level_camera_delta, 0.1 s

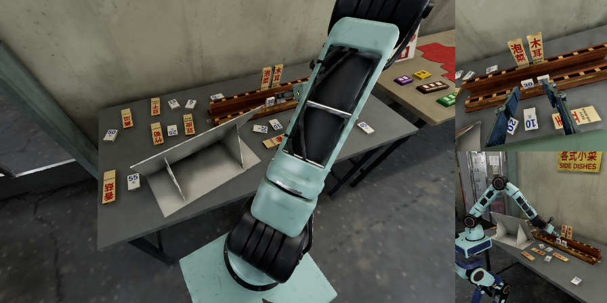R 248 512 697, -28 64 71, 93 -1 37, 59. Base. Camera 1460, 0 80 60, 100 0 0

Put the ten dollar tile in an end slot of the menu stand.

R500500500 B504504497
